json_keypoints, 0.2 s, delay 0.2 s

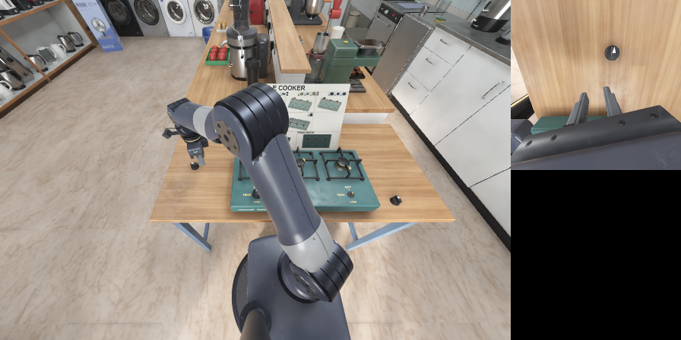R 449 373 111, 0 0 -100, 96 27 0, 30. Base. Head 0 55. Camera 13 155 655, 57 0 -82, 0 -100 0
{"arm": {"points": [449.7, 372.5, 230.5, 425.2, 366.0, 110.6, 473.1, 379.5, 110.5]}, "base": [0.0, 0.0, 0.000], "head": [-0.002, 0.959]}

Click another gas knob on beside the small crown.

{"arm": {"points": [488.0, 433.8, 219.8, 463.4, 434.9, 99.7, 513.1, 433.6, 99.8]}, "base": [0.1, -0.1, 0.000], "head": [-0.001, 0.957]}
